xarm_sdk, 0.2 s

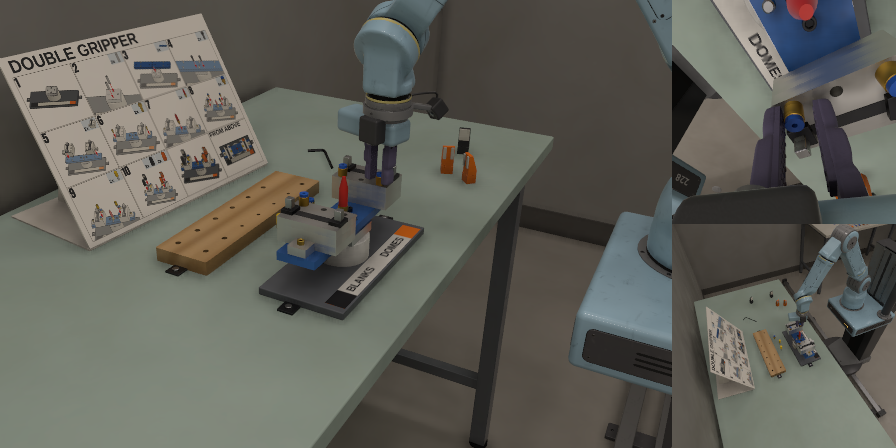R 492 87 125, 0 0 -100, 97 -26 0, 20. Base. Camera 97 1002 549, 41 -79 -45, -88 -47 2
arm.set_servo_cartesian([492.3, 86.8, 124.9, 180.0, -0.1, 75.2])
arm.set_gripper_position(232)
base.move(0.0, 0.0, 0.0)

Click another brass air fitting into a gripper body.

arm.set_servo_cartesian([491.4, 86.4, 135.1, 179.8, -0.2, 75.1])
base.move(0.0, 0.1, 0.0)
